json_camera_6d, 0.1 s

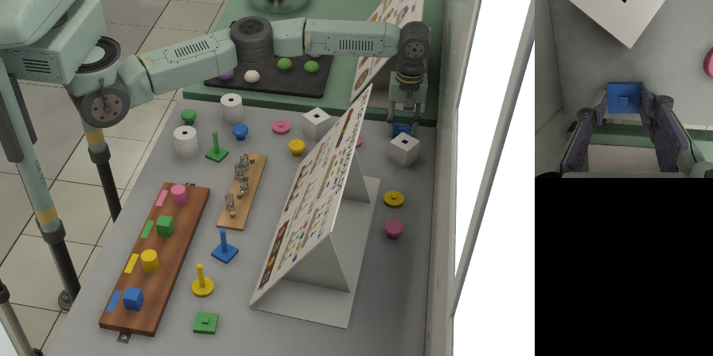R 332 -125 1653, 2 72 69, -99 -7 11, 40. Base. Camera 1081, -2 -72 -69
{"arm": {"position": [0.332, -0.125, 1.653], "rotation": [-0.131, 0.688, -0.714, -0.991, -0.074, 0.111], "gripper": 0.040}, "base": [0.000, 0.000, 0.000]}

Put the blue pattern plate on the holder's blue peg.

{"arm": {"position": [0.329, -0.145, 1.634], "rotation": [-0.132, 0.688, -0.714, -0.991, -0.074, 0.111], "gripper": 0.034}, "base": [0.000, 0.000, 0.000]}
